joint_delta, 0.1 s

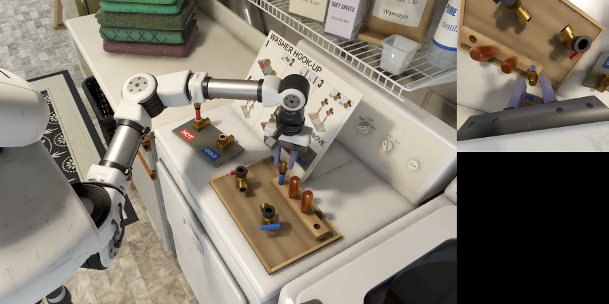R joints -43 109 82 95 70 96 98, 747 -63 1026, 0 -1 -100, -47 88 -1, 28. Torso joints 594. Base. Camera 200 -501 1730, 45 56 -70, 78 -63 0

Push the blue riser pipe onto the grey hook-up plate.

R499496504505505495498498 B500500500
